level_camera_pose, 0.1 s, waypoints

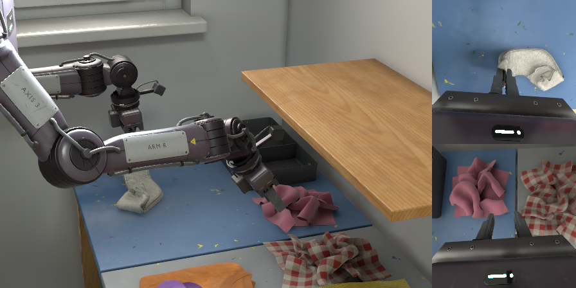R 133 759 1358, 50 83 24, 40 2 -92, 38. L -198 764 1612, 9 100 1, 33 -3 -94, 5. Base. Camera 845, 0 42 91, 100 -1 0
R533690589550583524540502408038 L451691653509600501533497406005 B500500500

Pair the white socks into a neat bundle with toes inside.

R533690589550583525540503408038 L453686640514599497516494401007
